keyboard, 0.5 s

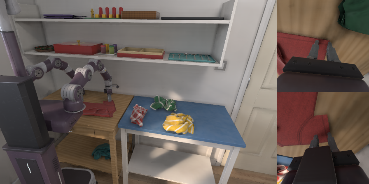R -280 709 1346, 0 100 0, -35 0 94, 32. L -554 713 1317, -1 100 -1, 14 1 99, 29. Base. Camera 1537, 0 42 91, 100 -1 0

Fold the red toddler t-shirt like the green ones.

R> f11 L> f11
